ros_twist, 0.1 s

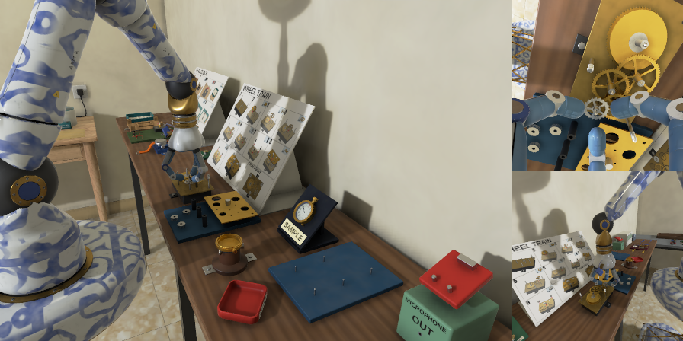R 389 244 925, 0 -1 -100, 99 -15 0, 29, tips 0 -23 132, 20 11 132, -19 11 132. Base. Camera 189 -604 1303, 39 84 -38, 90 -43 -1

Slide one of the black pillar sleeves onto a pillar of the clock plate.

twist: {linear: {x: 0.003, y: 0.003, z: 0.070}, angular: {x: 0.00, y: 0.00, z: 0.00}}
gripper: {position: 0.029}
thumb: {thumb_x: 0.000, thumb_y: 0.000, thumb_z: 0.000}
index: {index_x: 0.000, index_y: 0.000, index_z: 0.000}
middle: {middle_x: 0.000, middle_y: 0.000, middle_z: 0.000}
cmd_vel: {linear: {x: 0.000, y: 0.000}, angular: {z: 0.00}}
